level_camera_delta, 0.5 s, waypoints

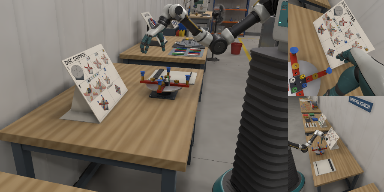R 57 267 1361, 0 100 0, -88 0 -47, 96, tips 15 -12 123, 21 103 125, 4 106 125, -13 106 122, -28 104 102. Base. Camera 1327, 0 36 93, 100 -1 0

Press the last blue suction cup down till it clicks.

done
